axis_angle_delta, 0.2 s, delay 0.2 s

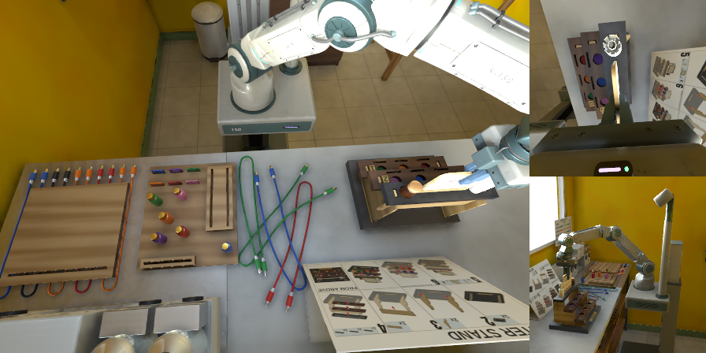R 491 459 266, 1 2 -100, 100 1 1, 5. Base. Camera 669 1 740, -40 3 -92, 6 100 1

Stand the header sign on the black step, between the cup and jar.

position: -0.1 0.3 -0.8; rotation: -0.98 -0.21 0.00 1.0; gripper: 0.0
